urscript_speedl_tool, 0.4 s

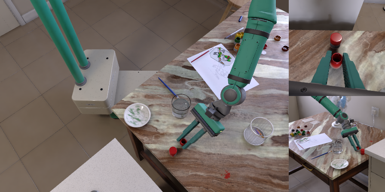R 88 915 329, -63 67 -38, -52 0 86, 26. Camera 944, -6 85 52, 100 7 0

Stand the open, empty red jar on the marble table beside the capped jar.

speedl(in_tool([-0.009, -0.004, -0.003, 0.01, 0.00, 0.00]), a=5)
rq_move(210)
